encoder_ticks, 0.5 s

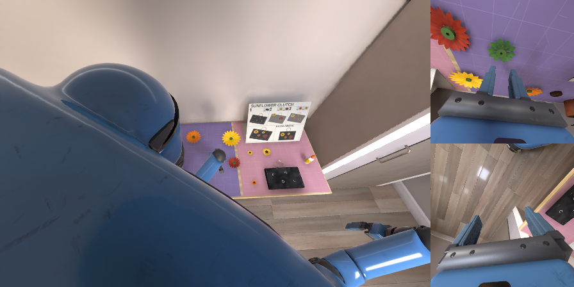R joints 26 18 94 0 -112 -26, 488 -416 236, 0 0 -100, 0 100 0, 94. L joints 10 -17 99 -18 -63 44, 378 332 69, 28 33 -90, -75 66 1, 31. Torso joints 845. Base. Head 45 60. Camera 77 47 954, 35 35 -87, 71 -71 0
2345,2251,3118,2048,775,1751,94,2167,1855,3174,1847,1333,2544,31,845,0,0,2048,2561,2730

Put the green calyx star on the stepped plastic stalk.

2345,2251,3117,2048,775,1751,94,2145,1855,3160,1846,1346,2562,31,845,0,0,2048,2561,2730
